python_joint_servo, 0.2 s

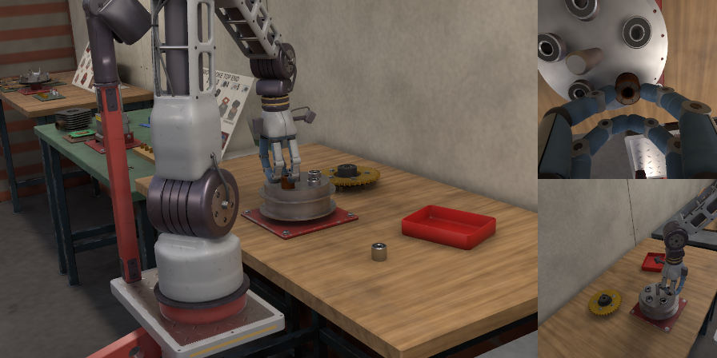R joints -32 -1 133 0 47 130, 592 180 960, 0 0 -100, -13 -99 0, 22, tips 18 -18 146, 18 20 146, -18 5 141, -18 -4 141. Torso joints 332. Camera -155 -1087 1398, 47 83 -29, 86 -51 -6
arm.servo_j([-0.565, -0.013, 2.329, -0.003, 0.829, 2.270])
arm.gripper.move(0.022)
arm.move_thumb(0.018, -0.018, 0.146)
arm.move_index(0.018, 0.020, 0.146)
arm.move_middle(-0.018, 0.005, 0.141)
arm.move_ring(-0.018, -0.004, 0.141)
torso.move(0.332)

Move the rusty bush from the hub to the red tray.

arm.servo_j([-0.567, -0.027, 2.317, -0.006, 0.852, 2.310])
arm.gripper.move(0.007)
arm.move_thumb(0.018, 0.015, 0.128)
arm.move_index(0.017, -0.025, 0.117)
arm.move_middle(-0.018, -0.023, 0.122)
arm.move_ring(-0.018, 0.023, 0.122)
